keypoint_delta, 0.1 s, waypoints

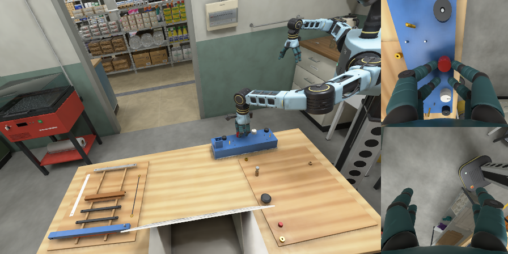R 635 531 1388, 0 100 0, 58 0 -81, 112, tips 19 -66 131, 19 66 131, -19 66 131, -19 -66 131. L 184 684 814, 0 100 0, -7 0 100, 21, tips 19 18 131, 19 -19 131, -19 -15 131, -19 14 131. Base. Camera 770, -9 60 80, 99 14 0

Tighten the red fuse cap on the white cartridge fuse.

R500500500500500500499500500i500500500 L499501500501499495500499504t500500499i500500499m500507500r500492500 B500500500
